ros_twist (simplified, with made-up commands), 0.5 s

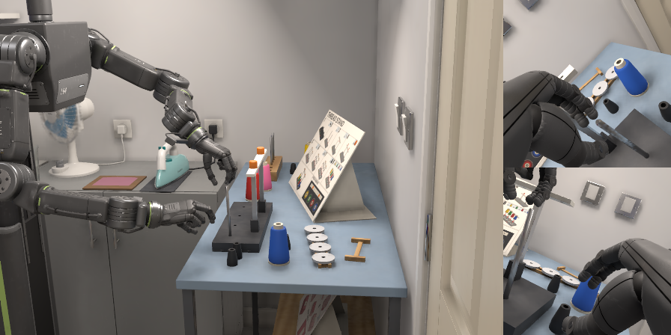R 530 -232 953, 51 47 -72, 79 6 60, 40, tips 12 13 105, 20 65 106, 5 66 105, -8 34 55, -18 33 50. L 559 -110 1031, 16 -9 -98, -96 21 -17, 23, tips 13 -21 104, 20 -58 105, 5 -57 105, -8 -34 55, -18 -33 50. Base. Camera 846 -1547 1449, -14 96 -25, 99 13 -3

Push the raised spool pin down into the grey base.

right_twist: {linear: {x: 0.000, y: 0.000, z: 0.000}, angular: {x: 0.00, y: 0.00, z: 0.00}}
right_gripper: {position: 0.040}
right_thumb: {thumb_x: 0.000, thumb_y: 0.000, thumb_z: 0.000}
right_index: {index_x: 0.000, index_y: 0.000, index_z: 0.000}
right_middle: {middle_x: 0.000, middle_y: 0.000, middle_z: 0.000}
right_ring: {ring_x: 0.000, ring_y: 0.000, ring_z: 0.000}
right_little: {little_x: 0.000, little_y: 0.000, little_z: 0.000}
left_twist: {linear: {x: 0.000, y: 0.003, z: -0.025}, angular: {x: 0.02, y: -0.01, z: 0.00}}
left_gripper: {position: 0.024}
left_thumb: {thumb_x: 0.000, thumb_y: 0.000, thumb_z: 0.000}
left_index: {index_x: 0.000, index_y: 0.000, index_z: 0.000}
left_middle: {middle_x: 0.000, middle_y: 0.000, middle_z: 0.000}
left_ring: {ring_x: 0.000, ring_y: 0.000, ring_z: 0.000}
left_little: {little_x: 0.000, little_y: 0.000, little_z: 0.000}
cmd_vel: {linear: {x: 0.000, y: 0.000}, angular: {z: 0.000}}
